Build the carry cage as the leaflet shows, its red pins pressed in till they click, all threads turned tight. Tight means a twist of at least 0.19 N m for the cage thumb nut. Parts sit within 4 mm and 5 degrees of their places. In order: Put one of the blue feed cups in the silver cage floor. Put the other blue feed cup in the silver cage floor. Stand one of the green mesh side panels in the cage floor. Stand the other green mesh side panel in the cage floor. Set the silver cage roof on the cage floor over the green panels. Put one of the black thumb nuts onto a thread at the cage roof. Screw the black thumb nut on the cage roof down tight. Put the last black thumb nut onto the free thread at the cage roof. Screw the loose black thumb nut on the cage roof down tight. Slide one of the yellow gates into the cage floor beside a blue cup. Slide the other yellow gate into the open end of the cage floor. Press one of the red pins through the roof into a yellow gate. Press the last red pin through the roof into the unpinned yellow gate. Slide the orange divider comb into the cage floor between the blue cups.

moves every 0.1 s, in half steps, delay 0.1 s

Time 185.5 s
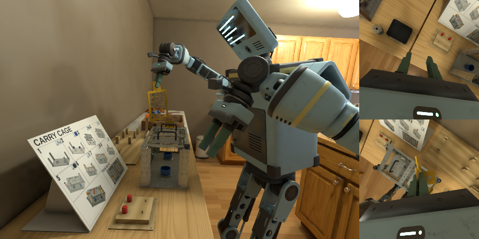C510 R471504503476593473429502570003e525466585 L519539362451586487473499596040e605527335

R519494403503532499500e484448416
R522498402503532499500e488450409
R522496402503532499500
R519496403503530499500
R517500407502530501500
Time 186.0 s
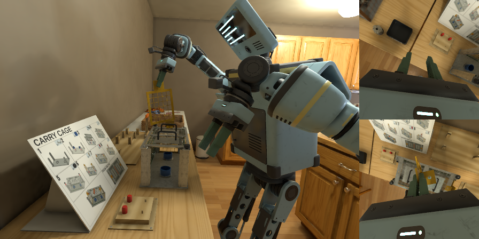C510 R476503477469594484453500588003e521452561 L519539362451586487473499596040e605527335

R517500414502528501500
R517504418501526503500
R515510422501526503500
R517520418501526503500e514492400
R517530416501526503500
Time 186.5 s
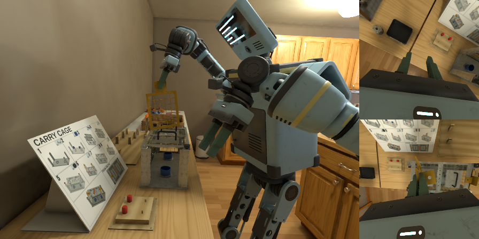C510 R480504454464593493477498597003e521447535 L519539362451586487473499596040e605527335

R517536416500526504500
R516536425500524504500
R512526445501518503500
R507514470499510502500
R504506489499504502500
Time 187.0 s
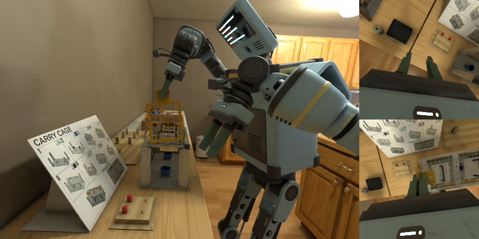C510 R484513435460592501497497600003e524450510 L519539362451586487473499596040e605527335

R501502498500502500500
hold
hold
R498510504
R496520507499500502500
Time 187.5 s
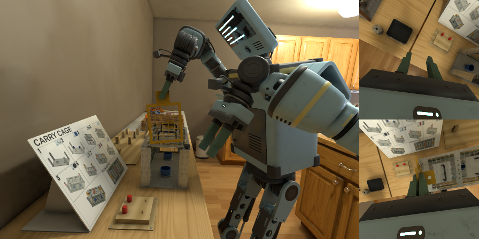C510 R484513434460592502499498600003e525451508 L519539362451586487473499596040e605527335

R496524507
R498520504
R500518500
R501514498
R497508501500502500500
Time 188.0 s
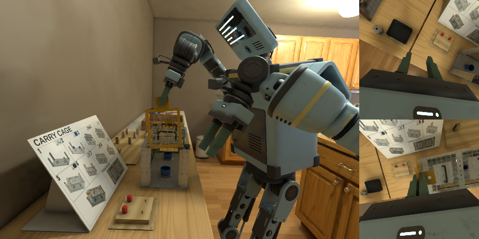C510 R483519435459591501499498600003e523452508 L519539362451586487473499596040e605527335

R496504500499502502500
R504504500499500506500
R516506500500500512500
R521508500500500516500
R522510501501500514500
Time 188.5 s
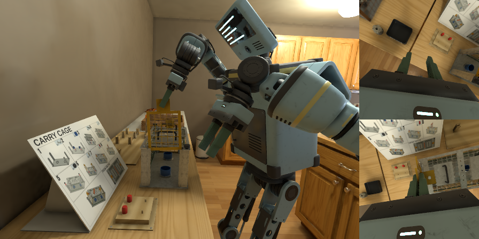C510 R485521435454589501500499600003e524451508 L519539362451586487473499596040e605527335

R516518500500500509500
R509522500
R504516500
hold
hold
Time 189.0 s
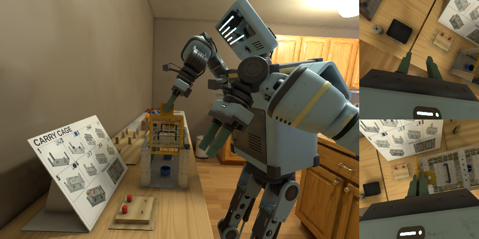C510 R488525435449586501500499600003e527449506 L519539362451586487473499596040e605527335

R500500500501500498500
hold
hold
R502498501
R502500501
R502510501e503500495
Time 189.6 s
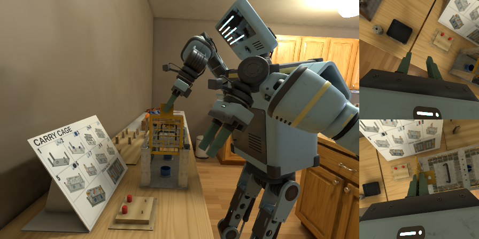C510 R488525435449586501500498600003e527449506 L519539362451586487473499596040e605527335

R502526501
R503548499
R502570501e468534487
R500580500e467542489
R499582502e466548488
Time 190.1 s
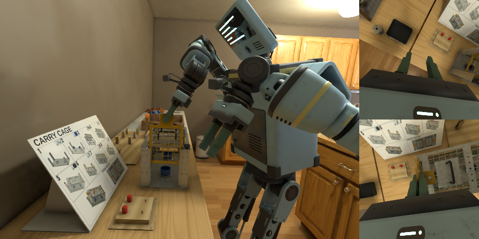C510 R488537435449586501500498600003e525452503 L519539362451586487473499596040e605527335

R502576501e461556492
R502576501e457564495
R502566501e470552493
R500546500e486532492
R502526501e491520495
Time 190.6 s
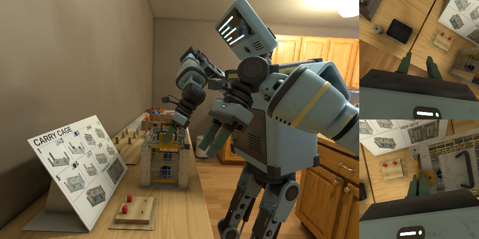C510 R488556435450586501499499600003e516467501 L519539362451586487473499596040e605527335

R502514501e490516501
Re492512502
hold
hold
R500502500
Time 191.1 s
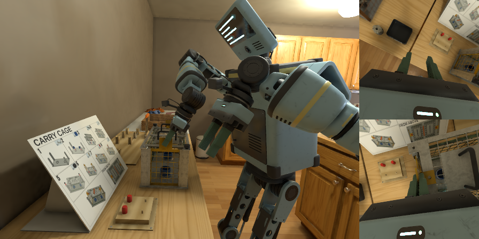C510 R488559435449586501499499600003e514470501 L519539362451586487473499596040e605527335

R499504502500500500531
hold
hold
R499502502
R500502504
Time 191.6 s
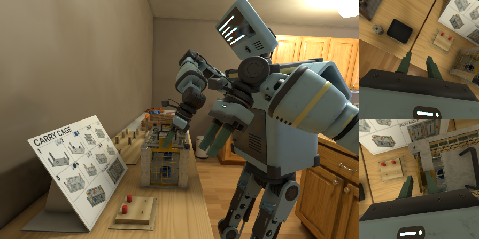C510 R488559435449586500499499600034e514470501 L519539362451586487473499596040e605527335

hold
R499500502
R502490501
R502476501
R504454500
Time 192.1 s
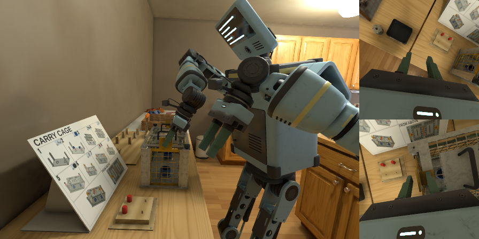C510 R488558435449586501499499600034e514470501 L519539362451586487473499596040e605527335

R509444500
R507450499
R504468500
R501484498
R500494500
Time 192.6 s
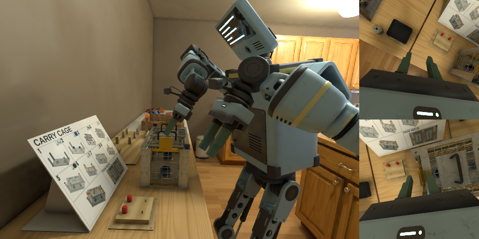C510 R490547435449586501499499600034e516464504 L519539362451586487473499596040e605527335

hold
hold
hold
B500496497
B501490493
B503483488
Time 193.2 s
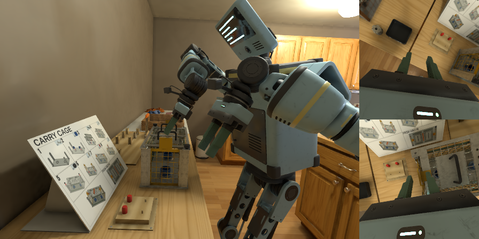C510 R489546437449586501500499600034e516464505 L518539363451586487473499596040e604527336

B504477484
B504471481
B505468478
R502500501 B505466476
B505466476
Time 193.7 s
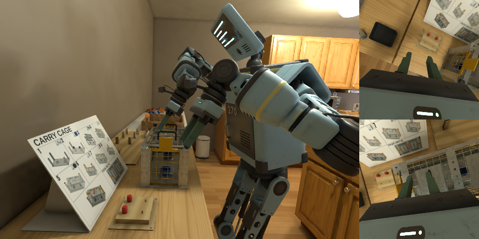C510 R481546458450586504507499600034e512464522 L505539382450586491480499598040e591527348

B505467477
B504470479
B503474482
B503479486
B502486490
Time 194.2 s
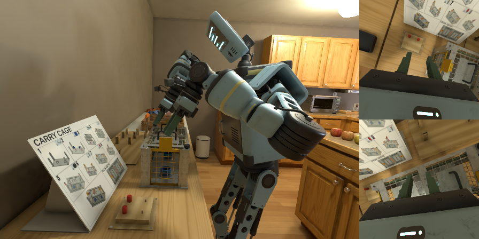C510 R473546483450586508514499599034e510464545 L491539406450586494487499599040e573527365

B501493494
hold
hold
hold
hold
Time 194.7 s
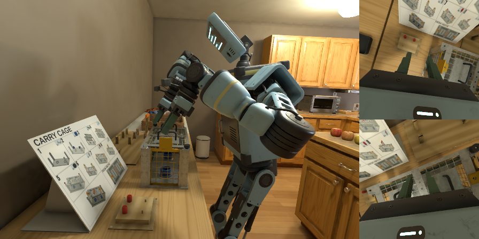C510 R473546487450586509516499599034e510464550 L489539409450586495489499599040e569527369

hold
hold
hold
R501500503500500500506 L500502500500500500496
R500498516500502500500 L496508500497504496500
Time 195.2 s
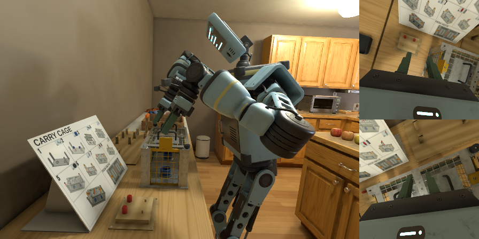C510 R473546487450586509516499599034e510464550 L489539409450586495489499599038e570527369

R499494536500504500500 L490520497497510494500
R497492564500506500500 L482534495492518489500
R497490589500508500500 L476548494490526485500
R496492603500510500500 L472554494488530484500
R498494608500512500500e510474585 L471556491486530483500
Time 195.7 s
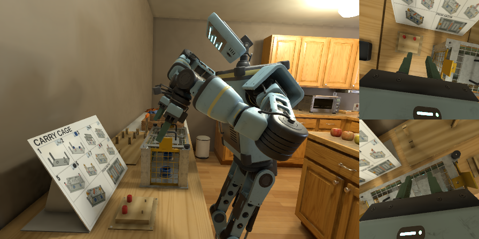C510 R472544503451586511521499598040e510460561 L485547408457590497505506600036e567529370

R497494610500512500500e513480589 L471558491488530484500
R497492610500512500500e518482587 L471556491491530484500
R498492613501512498500e513502601 L471556491491532484500
R498494613501512498500e511520613 L473556492491532484500
R497494614500512500500e513538621 L471556491491532484500
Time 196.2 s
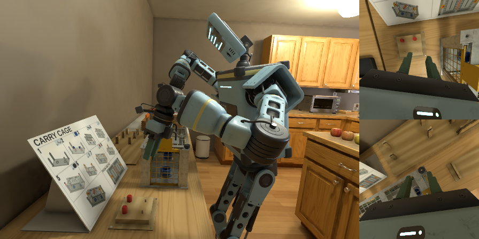C510 R472543532453587516532499595040e513456586 L477563405471596498534512593036e559534375

R496494616502512501500e521546623 L471556491493532483500
R495494613502512501500e530550617 L471556491495532484500
R496494612502512501500e538554610 L473556492495534484500
R498494613502512501500e548554604 L472556489495534484500
R498492613499512502500e558556598 L471552491497532485500
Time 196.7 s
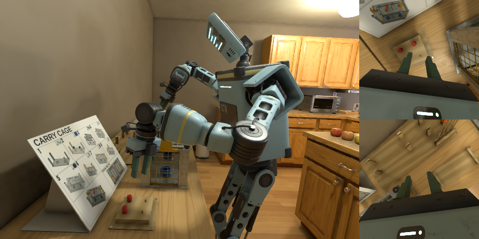C510 R471541563454586521541499591040e520468618 L469578403486599500563509577036e550537381

R495494609499510502500e563550585 L473552492499532486500
R497496601502510501500e557550567 L477550492499530486500
R498494574502508501500e542546548 L481534494499522490500
R498498545502506501500 L489524496498514495500
R498498520 L495510497501506498500
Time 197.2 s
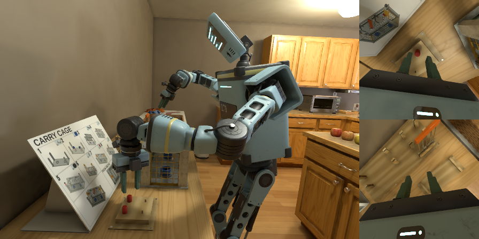C510 R470539588456586525549500587040e535482639 L463590401499600500581501559036e540538390

R500498504
hold
L500500500
hold
R500500500 L499504497498500499500
L499512497
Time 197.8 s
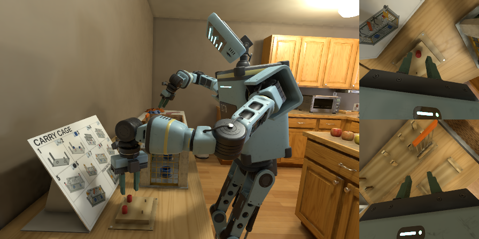C510 R470539589455586526550500587040e536484640 L462591401499600501581500558036e539538391

L499520497498500499500
L502526496
L502526496498500499500
L501524498
L500518500
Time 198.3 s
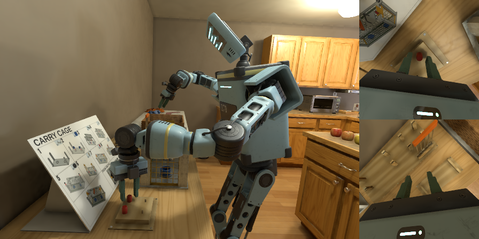C510 R470539589455586526550500587040e536484640 L463597400500600499581500558036e539540392

L500512500
hold
hold
L500500500500500500464
hold
hold
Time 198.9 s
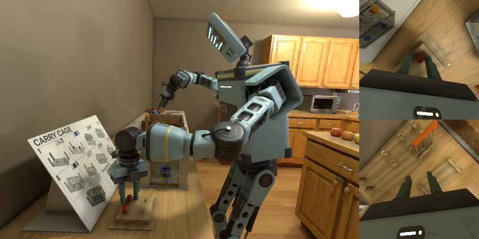C510 R470539589455586526550500587040e536484640 L463599400500600499581500558035e539541393

hold
hold
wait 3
L500492500
L499482502
L502464505
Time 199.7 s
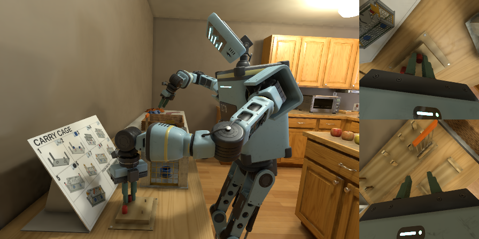C510 R470539589455586526550500587040e536484640 L463598400500600499581500558015e539540392

L502448513501502498500
L505428528500504500500
L509416542500506500500
L511408551500508500500
L510406556501508498500
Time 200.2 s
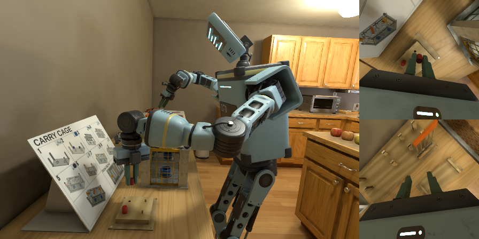C510 R470539589455586526550500587040e536484640 L464583405500600499583501556015e538536390

L510404556501508498500e480450496
L511406559500508500500e479430493
L513412560500508500500e480424496
L515418565501508498500e478424502
L517440578501510498500e476432510
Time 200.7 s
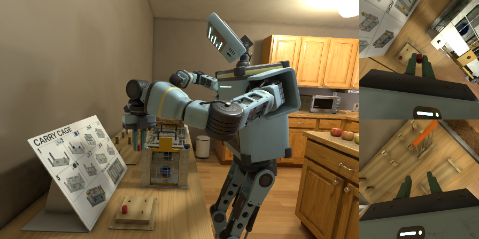C510 R470539589455586526550500587040e536484640 L467557421500600499587501549015e534521389

L517458589500514500500e474438518
L520470600500514500500e471452528
L521476603500514500500e467462535
L522480606500514500500e465466543
L522482606501514498500e463476551
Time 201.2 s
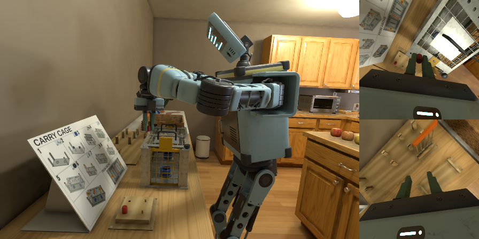C510 R470539589455586526550500587040e536484640 L472546445500600499592500539015e526506395

L520486605501514498500
L520496600500514500500
L520498600500514500500
L521500603502514501500
L522500606502516501500e472482571
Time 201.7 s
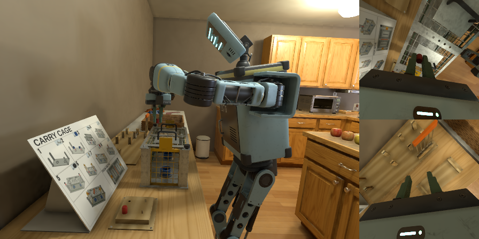C510 R470539589455586526550500587040e536484640 L478543473501600498596500527015e517503410

L523500608500516500500e474470577
L523498608500514500500e477476583
L522504606500514500500
L520506600502514501500
L520520593501514498500
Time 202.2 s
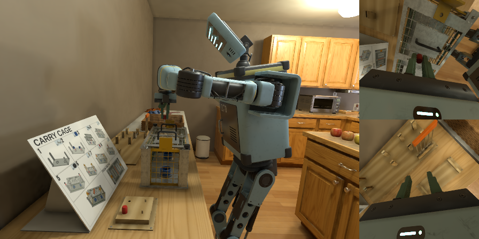C510 R470539589455586526550500587040e536484640 L484543502500600498599500513015e510498432

L519534586500512500500
L515544577502510501500
L511538554502508501500
L508524532
L502510513
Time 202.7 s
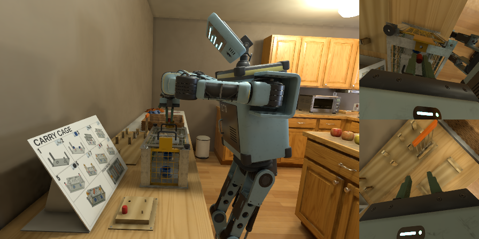C510 R470539589455586526550500587040e536484640 L488552523501600499600499503015e509502450

L500506504
hold
L500500500
hold
L500502500
L500508500
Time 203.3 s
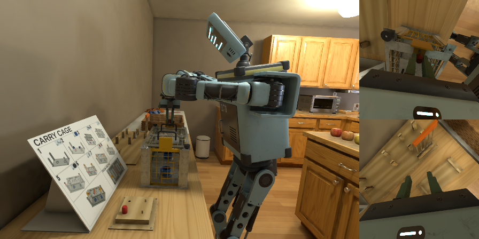C510 R470539589455586526550500587040e536484640 L488553525500600499600500502015e509503452

L499512502503500499500
L499512502
L500512500
L500514500
L500514500
